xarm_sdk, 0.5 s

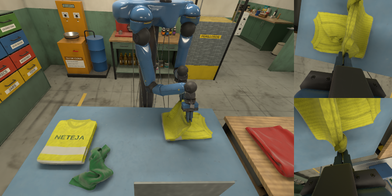R 538 -123 1006, 33 -9 -94, 51 85 10, 9. L 366 -14 1004, 34 -10 -94, -51 -85 -10, 7. Base. Camera 859 -720 1690, -61 46 -65, 57 82 5
right.set_servo_cartesian([538.4, -123.2, 1006.0, 173.9, 19.3, 147.1])
right.set_gripper_position(78)
left.set_servo_cartesian([365.7, -13.8, 1004.5, -174.0, -19.9, -33.1])
left.set_gripper_position(68)
base.move(0.0, 0.0, 0.0)

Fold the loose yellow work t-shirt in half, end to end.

right.set_servo_cartesian([546.5, -106.2, 989.8, 174.4, 18.0, 147.3])
left.set_servo_cartesian([373.9, 1.9, 989.0, -175.2, -17.4, -32.7])
left.set_gripper_position(37)
base.move(-0.1, -0.1, 0.0)
